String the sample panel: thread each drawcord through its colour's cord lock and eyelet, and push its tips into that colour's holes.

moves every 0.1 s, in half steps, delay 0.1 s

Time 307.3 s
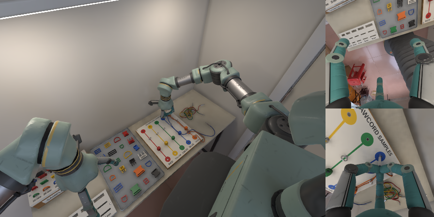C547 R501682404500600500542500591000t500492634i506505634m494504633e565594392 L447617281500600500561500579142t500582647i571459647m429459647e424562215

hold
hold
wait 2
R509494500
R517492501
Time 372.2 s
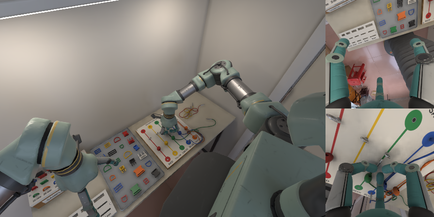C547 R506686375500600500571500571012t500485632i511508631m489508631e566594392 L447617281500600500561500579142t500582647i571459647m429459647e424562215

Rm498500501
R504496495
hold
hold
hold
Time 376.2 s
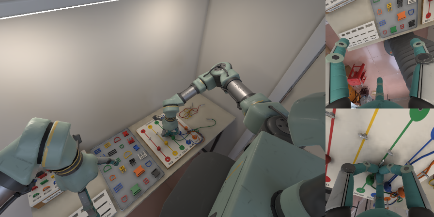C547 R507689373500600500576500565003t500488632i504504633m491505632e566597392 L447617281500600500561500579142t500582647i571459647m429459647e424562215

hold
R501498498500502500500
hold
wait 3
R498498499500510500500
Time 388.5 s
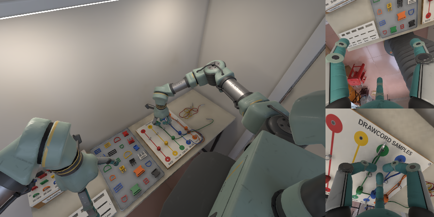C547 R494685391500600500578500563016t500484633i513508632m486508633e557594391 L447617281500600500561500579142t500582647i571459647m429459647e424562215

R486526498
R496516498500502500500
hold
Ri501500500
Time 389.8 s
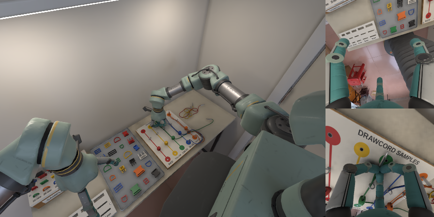C547 R490691391500600500580500560002t500492632i508505632m492505632e553599389 L447617281500600500561500579142t500582647i571459647m429459647e424562215

Rt500505500i496497500m504497500
Rt500505500m505497500
Rt500502499i498498499m502499499
Rt500505497i495496496m506496496
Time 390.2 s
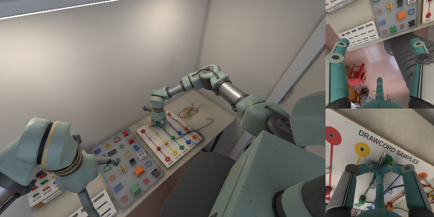C547 R490690390500600500580500560000t500493634i507505634m493504635e553598389 L447617281500600500561500579142t500582647i571459647m429459647e424562215

Rt500506495i493495494m507496494
Rt500506496
hold
R503500499
R503496499
R503492499
R503488499
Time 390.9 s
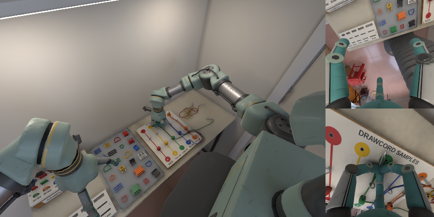C547 R490691390500600500580500560000t500493634i507505634m493504634e553598389 L447617281500600500561500579142t500582647i571459647m429459647e424562215

R501478498i493495495
R501462498
R500452500501498503500
R498450504501494503500
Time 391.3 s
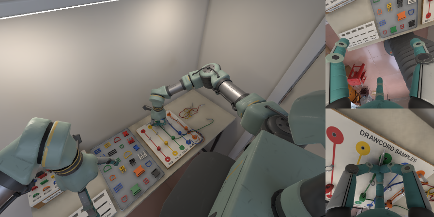C547 R490688391500600500580500560000t500493634i507505634m493504634e553596389 L447617281500600500561500579142t500582647i571459647m429459647e424562215

R496456509501486507500
R491466516502476510500
R491478516504476511500
R496488509
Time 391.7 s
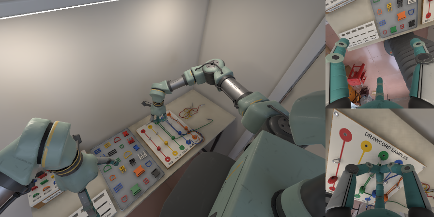C547 R489680392496600501575502566000t500493634i507505634m493504634e556592391 L447617281500600500561500579142t500582647i571459647m429459647e424562215

R499494502
hold
hold
hold
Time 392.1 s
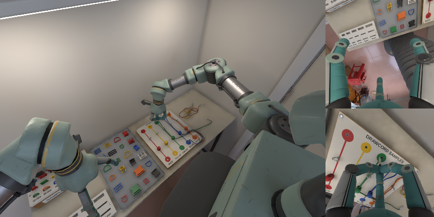C547 R488679394494600502571503571000t500493634i507505634m493504634e557591391 L447617281500600500561500579142t500582647i571459647m429459647e424562215

hold
hold
hold
hold
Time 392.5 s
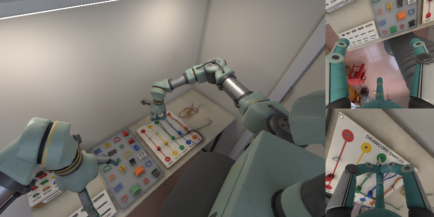C547 R488679394494600502571503571000t500493634i507505634m493504634e557591391 L447617281500600500561500579142t500582647i571459647m429459647e424562215

R505504502
R507510508
hold
R505504502
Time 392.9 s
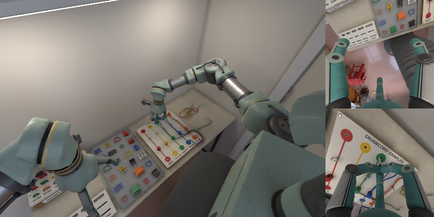C547 R489680394494600502571503571000t500493634i507505634m493504634e557592391 L447617281500600500561500579142t500582647i571459647m429459647e424562215

R503498499
hold
hold
hold
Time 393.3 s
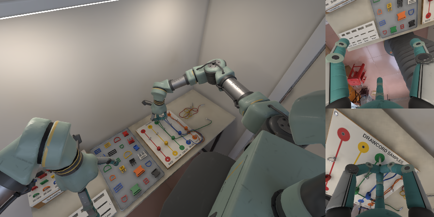C547 R489681395494600502571503571000t500493634i507505634m493504634e558593391 L447617281500600500561500579142t500582647i571459647m429459647e424562215

hold
hold
hold
R501498498
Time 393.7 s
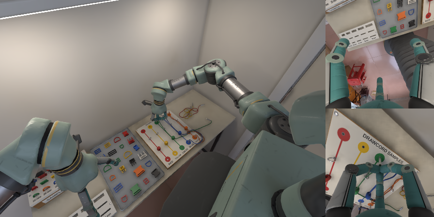C547 R489681395494600502571503571000t500493634i507505634m493504634e558592391 L447617281500600500561500579142t500582647i571459647m429459647e424562215

R502500496
R503502497
R503502497
R503502499
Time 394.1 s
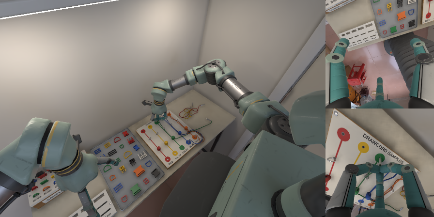C547 R489681395494600502571503571000t500493634i507505634m493504634e558593391 L447617281500600500561500579142t500582647i571459647m429459647e424562215

hold
R501500498
R501500498
hold
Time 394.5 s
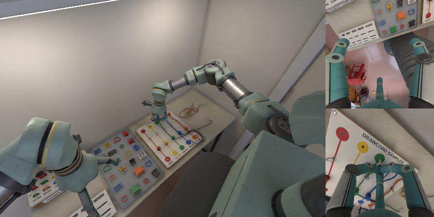C547 R489682395494600502571503571000t500493634i507505634m493504634e558593391 L447617281500600500561500579142t500582647i571459647m429459647e424562215

hold
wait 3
R498500499499500497500
R496500500499500493500
R494502499498500490500
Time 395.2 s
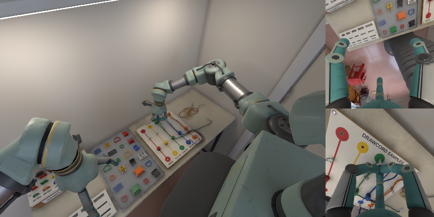C547 R489682395494600502571503571000t500493634i507505634m493504634e557593391 L447617281500600500561500579142t500582647i571459647m429459647e424562215

R494504499498500490500
R496506500
R498508499
R503510499
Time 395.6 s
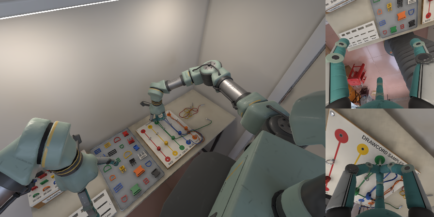C547 R488682395499600500571500571000t500493634i507505634m493504634e552593389 L447617281500600500561500579142t500582647i571459647m429459647e424562215

R503512497
R505514498
R505516498
R504516500499500497500
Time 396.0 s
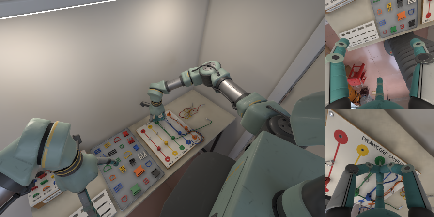C547 R487683395499600500571500571000t500493634i507505634m493504634e552594389 L447617281500600500561500579142t500582647i571459647m429459647e424562215

R503510499
hold
hold
hold
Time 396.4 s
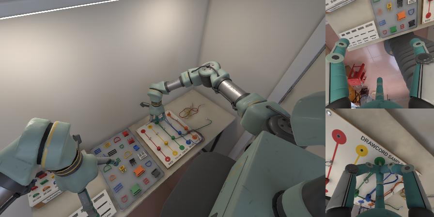C547 R488684395500600500571500570000t500493633i507505634m493504634e551595389 L447617281500600500561500579142t500582647i571459647m429459647e424562215

R503502497
R503498499
R503494499
R503492499
hold
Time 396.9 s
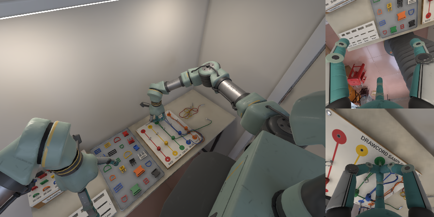C547 R488684395500600500571500571000t500493634i507505634m493504634e551595389 L447617281500600500561500579142t500582647i571459647m429459647e424562215

hold
R501494498
hold
hold
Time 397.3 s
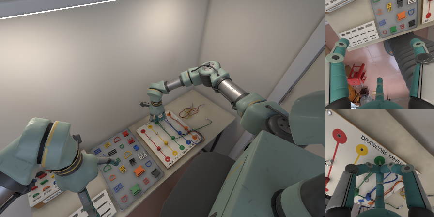C547 R488683395500600500571500571000t500493634i507505634m493504634e552594389 L447617281500600500561500579142t500582647i571459647m429459647e424562215

hold
R501494498
R502492496t500502497i497497496m504498496
R502490496t500496498i503501498m498501498
R503490499t500492499i507503499m494503499
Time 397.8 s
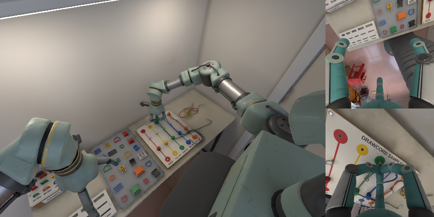C547 R488683395500600500571500571000t500493634i507505634m493504634e552594389 L447617281500600500561500579142t500582647i571459647m429459647e424562215

R503488499t500491500i507504500m493504500
R503482499t500494500
R510464498500502500500i502501500
R527448499500506500500
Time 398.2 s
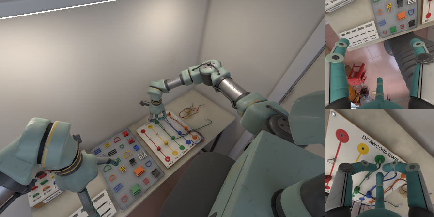C547 R488681395500600500571500571016t500484633i513508633m487508633e552593389 L447617281500600500561500579142t500582647i571459647m429459647e424562215

R564456500500514500500
R598476500500522500500
R623492500500528500500
R627496500500530500500
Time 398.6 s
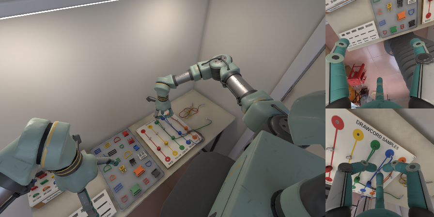C547 R500674396500600500577500564016t500484632i514508633m486508633e563588392 L447617281500600500561500579142t500582647i571459647m429459647e424562215

R627498500500530500500
R624498501498530499500
R624498501498530499500
R624498501500530500500
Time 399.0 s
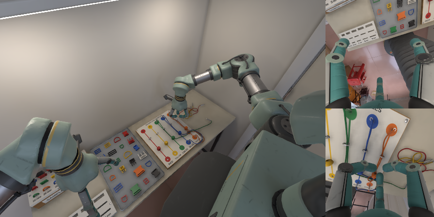C547 R523674396499600500588501548016t500484632i514508633m486508633e585587393 L447617281500600500561500579142t500582647i571459647m429459647e424562215

R627498500500528500500
R627496500500528500500
R625496499501528498500
R625498499501530498500
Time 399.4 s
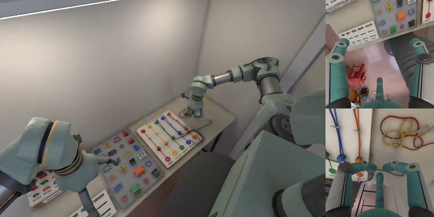C547 R546674397499600500595501531016t500484632i514508633m486508633e608588388 L447617281500600500561500579142t500582647i571459647m429459647e424562215

R623504498499530497500
R621516499498528499500
R606540499500524500500
R588564500500520500500e543512467
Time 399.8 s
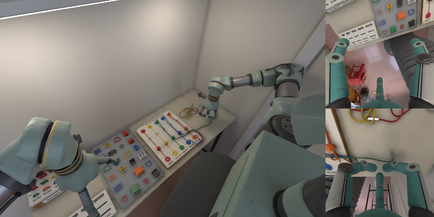C547 R568676397500600500599500513016t500484632i514508633m486508633e628590378 L447617281500600500561500579142t500582647i571459647m429459647e424562215

R564568500501516498500
R542554499
R521528498500506500500
R508510497
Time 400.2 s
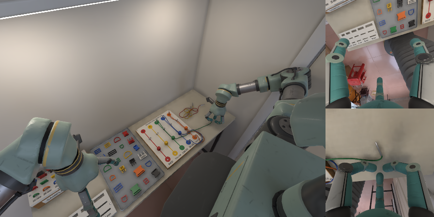C547 R579688397500600500600500504016t500484632i514508633m486508633e634592374 L447617281500600500561500579142t500582647i571459647m429459647e424562215

hold
hold
hold
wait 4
R499496497
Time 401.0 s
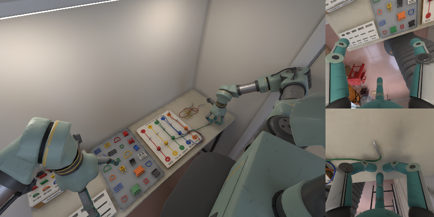C547 R579689397500600500600500503016t500484632i514508633m486508633e635592374 L447617281500600500561500579142t500582647i571459647m429459647e424562215

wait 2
R491512509503498499500
R487528520
R487534520
R492528512
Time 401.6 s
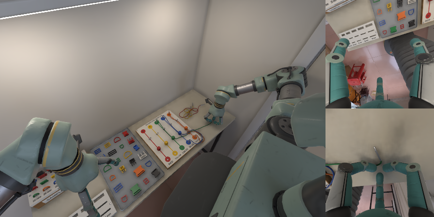C547 R578692400500600500600500504016t500484632i514508633m486508633e632592376 L447617281500600500561500579142t500582647i571459647m429459647e424562215

R497516503
hold
hold
hold
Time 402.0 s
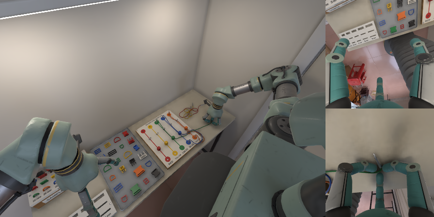C547 R577695401500600501600500504016t500484632i513508632m487508632e628592378 L447617281500600500561500579142t500582647i571459647m429459647e424562215

hold
Rt500504500i497498500m503498500
Rt500505500i496498500m504498500
hold
Rt500504501i496498501m504498501
Rt500504501i496498501m503498501
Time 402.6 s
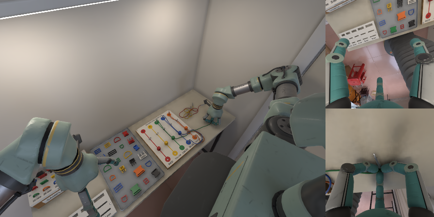C547 R577695401500600501600500504008t500488632i510506632m490506632e628593378 L447617281500600500561500579142t500582647i571459647m429459647e424562215

Rt500504501m504498501
Rt500498500i501500500m504497500
R503500497m505497499
Rt500498499m505497499
